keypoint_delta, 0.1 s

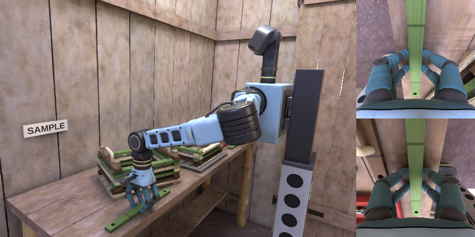R 417 422 1445, 0 100 0, 82 0 -57, 23, tips 19 -19 131, 19 20 131, -19 20 131, -19 -19 131. L -102 422 672, 0 100 0, -83 0 56, 22, tips 19 19 131, 19 -19 131, -19 -19 131, -19 19 131. Base. Camera 437, 1 19 98, 100 -4 0

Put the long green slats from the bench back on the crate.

R494481498515501488486500509t500517493i500474488m500474489r500522490 L498467499514499492487499510t500484494i500524489m500524489r500477490
